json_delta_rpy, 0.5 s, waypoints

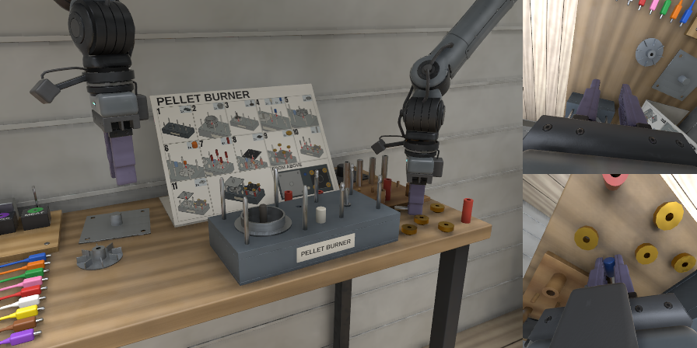R 261 -321 14, 0 0 -100, -76 65 0, 17. L 258 278 190, 0 0 -100, 99 12 0, 32. Base. Camera -367 312 373, 88 -37 -31, -40 -92 -3

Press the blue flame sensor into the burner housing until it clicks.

{"right": {"position": {"x": -12.0, "y": -2.6, "z": 5.4}, "rotation": {"roll": 0.0, "pitch": -0.1, "yaw": 0.0}, "grip": 0.09}, "left": {"position": {"x": -0.2, "y": 0.0, "z": 0.1}}, "base": {"forward": -0.1, "left": 0.1, "turn_left": 0.0}}
